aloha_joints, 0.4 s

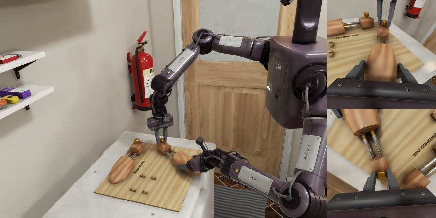R joints 102 24 -131 77 -57 18 -152, 565 -192 74, 0 0 -100, 90 44 0, 28. L joints 23 37 -72 106 2 -25 -141, 451 -61 34, 57 -65 -50, -75 -66 0, 84. Torso joints 801. Base. Camera 483 934 752, 5 -91 -42, -100 -3 -7
[0.403, 0.642, -1.260, 1.851, 0.033, -0.441, -2.461, 0.76, 1.783, 0.413, -2.290, 1.341, -0.990, 0.321, -2.647, 0.25, 0.801, 0.000, 0.000, 0.000]

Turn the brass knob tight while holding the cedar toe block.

[0.403, 0.641, -1.260, 1.850, 0.032, -0.442, -2.461, 0.67, 1.779, 0.414, -2.282, 1.336, -0.998, 0.319, -2.617, 0.00, 0.801, 0.000, 0.000, 0.000]
